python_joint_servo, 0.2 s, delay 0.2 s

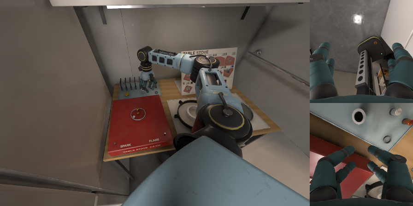R joints 85 68 -87 77 91 -91 111, 489 -453 943, -7 3 -100, -20 -98 -2, 24, tips 19 -20 131, 19 20 131, -19 20 131, -19 -20 131. L joints 76 142 -46 133 -61 109 -35, 156 459 1133, -4 7 -100, 83 -55 -7, 112, tips 19 66 131, 19 -66 131, -19 -66 131, -19 66 131. Torso joints 696. Base. Head -50 47. Camera 103 -61 1395, 44 -52 -74, -76 -64 0
right.servo_j([1.484, 1.189, -1.518, 1.348, 1.586, -1.597, 1.930])
right.gripper.move(0.024)
right.move_thumb(0.019, -0.020, 0.131)
right.move_index(0.019, 0.020, 0.131)
right.move_middle(-0.019, 0.020, 0.131)
right.move_ring(-0.019, -0.020, 0.131)
left.servo_j([1.333, 2.474, -0.810, 2.320, -1.068, 1.905, -0.602])
left.gripper.move(0.112)
left.move_thumb(0.019, 0.066, 0.131)
left.move_index(0.019, -0.066, 0.131)
left.move_middle(-0.019, -0.066, 0.131)
left.move_ring(-0.019, 0.066, 0.131)
torso.move(0.696)
base.move(0.000, 0.000, 0.000)
head.move(-0.870, 0.827)

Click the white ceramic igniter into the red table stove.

right.servo_j([1.440, 1.032, -1.505, 0.866, 1.547, -1.493, 1.579])
right.gripper.move(0.022)
right.move_thumb(0.019, -0.019, 0.131)
right.move_index(0.019, 0.019, 0.131)
right.move_middle(-0.019, 0.019, 0.131)
left.servo_j([1.334, 2.476, -0.813, 2.322, -1.070, 1.904, -0.603])
